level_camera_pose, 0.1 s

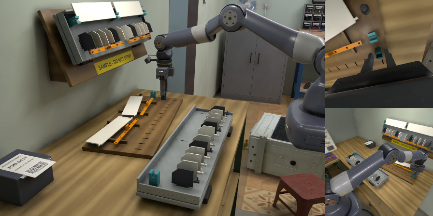R 13 415 1357, 1 100 0, 22 0 98, 33. Base. Camera 467, 1 34 94, 100 -2 0
R503604589501600500522500598033 B500500500

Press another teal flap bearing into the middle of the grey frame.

R503606589
